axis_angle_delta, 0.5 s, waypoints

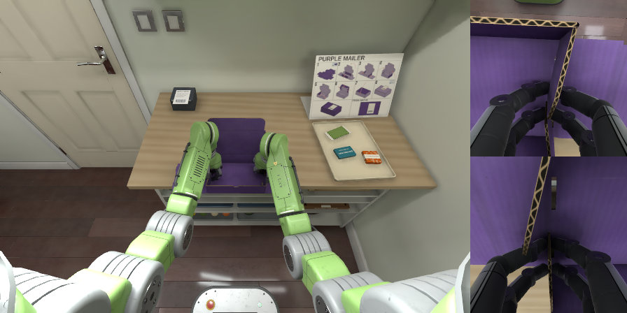R 599 -118 25, 31 1 -95, -1 100 0, 2, tips 18 -8 147, 18 10 147, -18 10 147, -18 -7 146. L 568 99 17, 2 0 -100, -2 100 0, 0, tips 18 9 145, 18 -5 146, -18 -7 145, -18 7 145. Base. Head 0 53. Camera 106 0 757, 60 0 -80, 0 -100 0

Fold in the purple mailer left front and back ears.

right position: -1.2 -0.6 4.9; rotation: 0.01 0.92 0.40 3.1; gripper: 1.4; thumb: 0.0 -0.7 0.0; index: 0.0 0.7 -0.1; middle: 0.0 0.7 -0.1; ring: 0.0 -0.8 0.1
left position: -0.6 0.0 -1.2; rotation: 0.00 1.00 -0.03 1.1; gripper: 0.0; thumb: 0.1 -1.2 -0.6; index: 0.0 1.7 -0.9; middle: 0.0 1.7 -0.8; ring: 0.0 -1.9 -0.9
base: 0.0 0.0 0.0
